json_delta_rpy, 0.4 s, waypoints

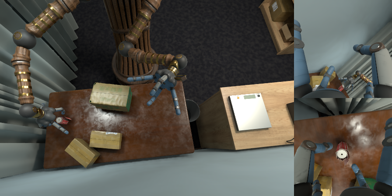R 750 -606 123, 0 0 -100, -63 77 0, 95, tips 0 -57 179, 146 0 157, 0 58 179, -144 0 159. L 785 84 545, 73 -66 17, -13 12 98, 96, tips 0 58 179, 147 0 157, 0 -58 179, -145 0 158. Camera 995 40 1267, -28 3 -96, 10 99 0

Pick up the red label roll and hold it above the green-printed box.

{"right": {"position": {"x": 3.1, "y": 7.2, "z": -38.4}, "thumb": {"thumb_x": 0.0, "thumb_y": -0.9, "thumb_z": -0.1}, "index": {"index_x": -0.2, "index_y": 0.0, "index_z": 0.3}, "middle": {"middle_x": 0.0, "middle_y": 0.4, "middle_z": 0.1}, "ring": {"ring_x": -1.6, "ring_y": 0.0, "ring_z": -1.0}}, "left": {"position": {"x": 0.3, "y": 0.0, "z": -0.2}, "rotation": {"roll": 0.0, "pitch": 0.1, "yaw": -0.2}, "grip": 0.35, "thumb": {"thumb_x": 0.0, "thumb_y": -14.7, "thumb_z": 0.0}, "index": {"index_x": -0.1, "index_y": 0.0, "index_z": 0.1}, "middle": {"middle_x": 0.0, "middle_y": 14.2, "middle_z": 0.0}, "ring": {"ring_x": -1.1, "ring_y": 0.0, "ring_z": -0.7}}}
